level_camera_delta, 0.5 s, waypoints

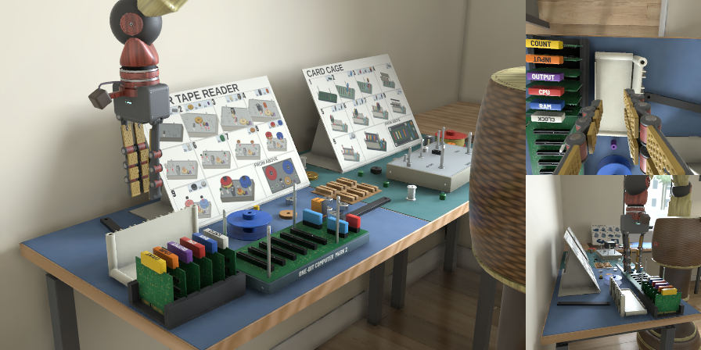R -204 364 1033, 0 100 0, -77 0 64, 28. Base. Camera 538, 0 32 95, 100 1 0

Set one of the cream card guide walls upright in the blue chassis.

R478522544500507500500 B500500500
